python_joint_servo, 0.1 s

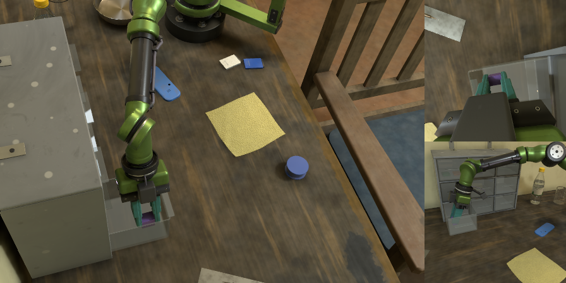R joints -4 64 32 47 -39 66 -39, 616 214 65, 23 24 -94, 71 -70 -1, 26. Camera 1041 468 1061, -54 -18 -82, -45 89 10
arm.servo_j([-0.065, 1.119, 0.550, 0.828, -0.689, 1.143, -0.681])
arm.gripper.move(0.026)

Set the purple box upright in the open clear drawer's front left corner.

arm.servo_j([-0.076, 1.165, 0.558, 0.799, -0.706, 1.120, -0.666])
arm.gripper.move(0.000)
